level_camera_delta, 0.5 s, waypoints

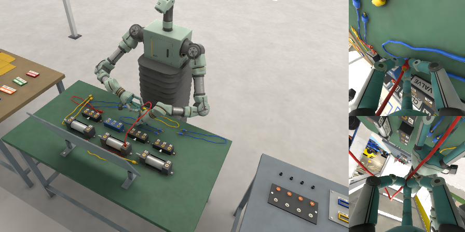R -146 1047 1074, 80 34 -49, 53 0 85, 2, tips 0 -12 133, 7 5 132, -6 5 131. L -177 1202 1105, -65 74 18, 75 66 1, 10, tips 0 12 145, 12 -6 145, -11 -6 145. Base. Camera 1234, 4 71 70, 100 -6 0

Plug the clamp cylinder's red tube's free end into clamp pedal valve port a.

R500500500500500500526t500490499i512506500m486506502 L500500500500500500512t500477485i467516474m533514475 B500500500
